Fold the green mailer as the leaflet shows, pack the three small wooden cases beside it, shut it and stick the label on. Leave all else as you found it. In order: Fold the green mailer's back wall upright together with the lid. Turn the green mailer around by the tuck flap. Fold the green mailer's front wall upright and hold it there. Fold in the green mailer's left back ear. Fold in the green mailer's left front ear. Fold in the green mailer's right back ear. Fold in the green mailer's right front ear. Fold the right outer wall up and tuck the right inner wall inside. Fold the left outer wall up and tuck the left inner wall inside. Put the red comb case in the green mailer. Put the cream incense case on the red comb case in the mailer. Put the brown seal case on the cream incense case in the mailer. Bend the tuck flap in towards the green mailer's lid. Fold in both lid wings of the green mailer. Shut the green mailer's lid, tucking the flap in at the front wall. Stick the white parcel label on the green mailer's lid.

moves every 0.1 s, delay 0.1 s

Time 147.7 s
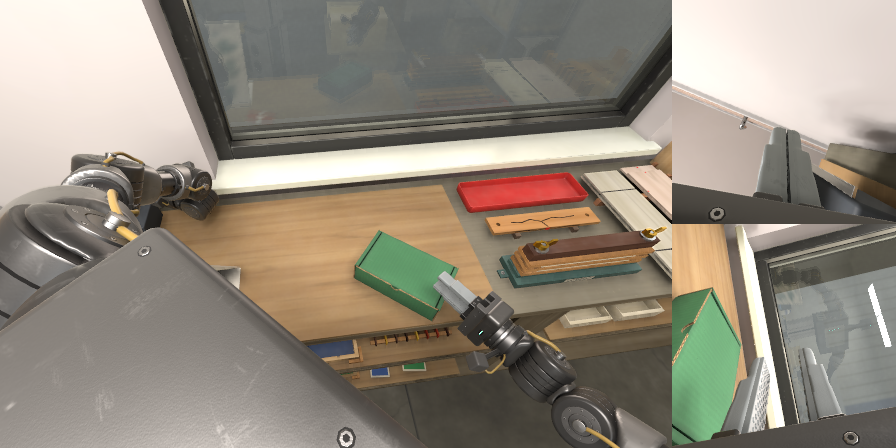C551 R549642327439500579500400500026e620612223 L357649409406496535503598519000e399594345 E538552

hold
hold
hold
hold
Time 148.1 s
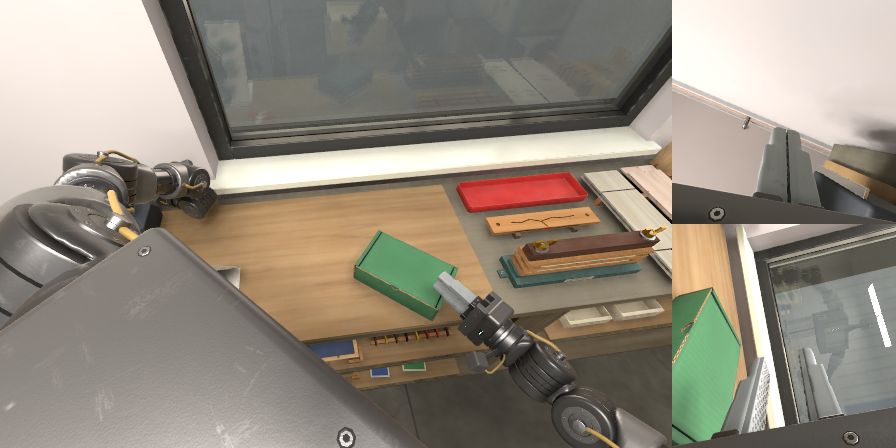C551 R549642326439500579500400500026e619612222 L357649408406496535502598519000e399594345 E538552

hold
hold
L499500500
hold
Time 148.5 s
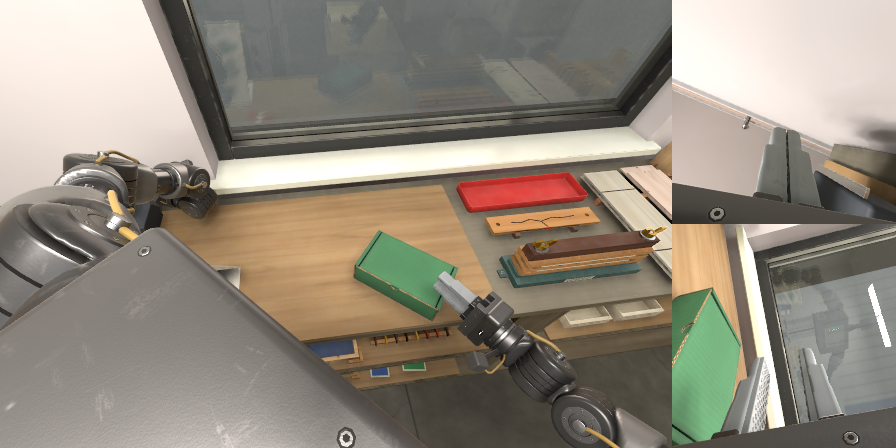C551 R549642327439500579500400500026e620612223 L357649408406495535502598519000e399594345 E538552

hold
hold
L510500498492505493500e488489497
L520499498484510486500
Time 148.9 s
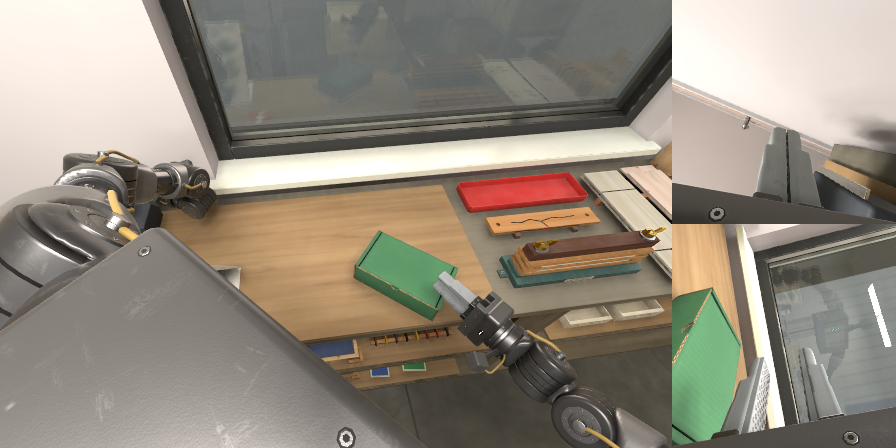C551 R549642326439500579500400500026e620612222 L358649408407499536505599516000e398593345 E538552

L526496498481515483500
L526496498482517484500
L526497498483519485500
L526498498484520485500
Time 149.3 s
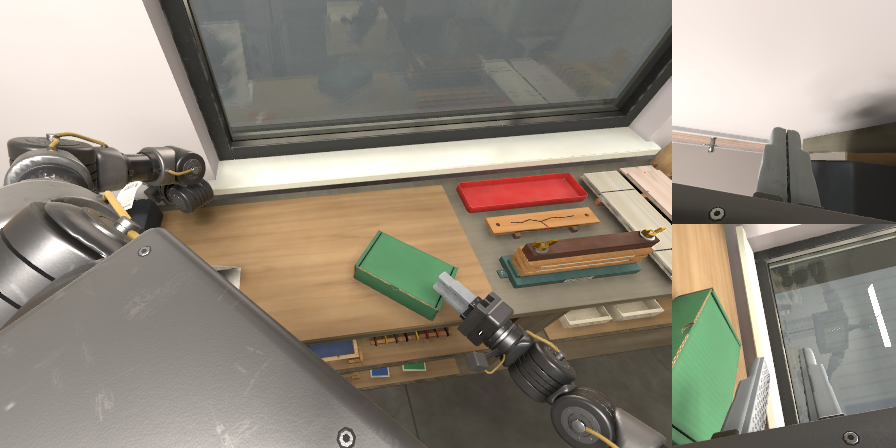C551 R549642327439500579500400500026e619612223 L368648408420529552527595487000e386579343 E538552

L526499497485522486500
L526499496487523487500
L527499495489526488500
L528499495491527489500
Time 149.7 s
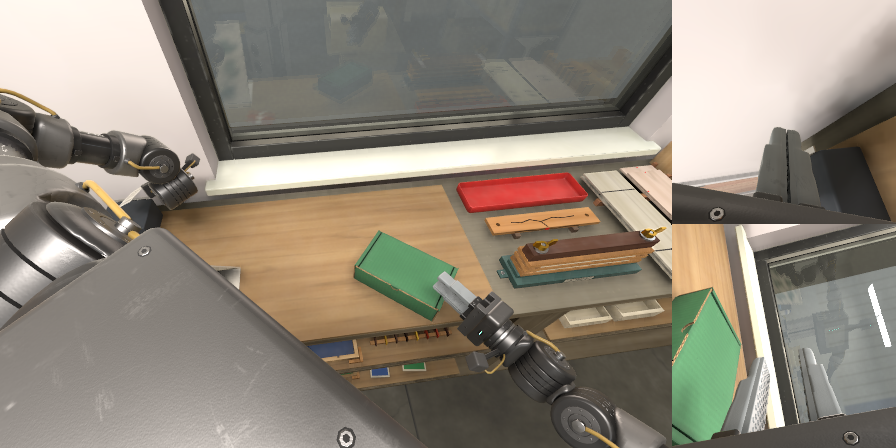C551 R549642327439500579500400500026e619612223 L378648406446552566535585461000e378557339 E538552

L529497496494528491500
L531497496496529491500
L531496496498530492500
L532496495500530493500
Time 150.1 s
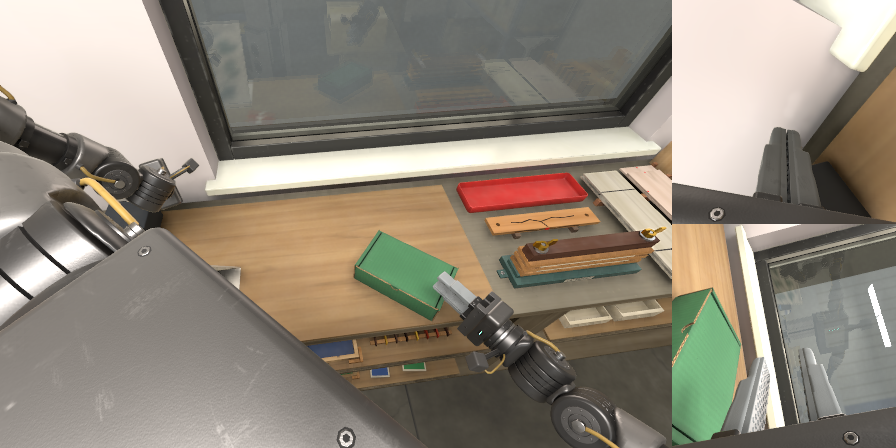C551 R549642326439500579500400500026e619612222 L389647404479561576526579444000e375545336 E538552

L534494494503530495500
L537494492504531496500
L541492490505531497500
L544491488505531497500
